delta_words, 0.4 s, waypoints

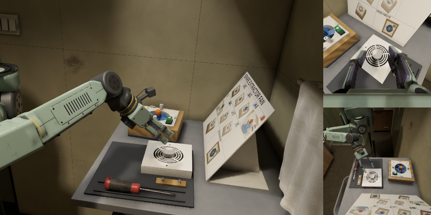R 22 389 728, 63 69 35, 49 -1 -87, 58. Base. Camera 522, 3 39 92, 100 -7 0

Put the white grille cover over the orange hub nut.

R right 29 down 44 away 15 tipnear 7 tipleft 14 B500500500
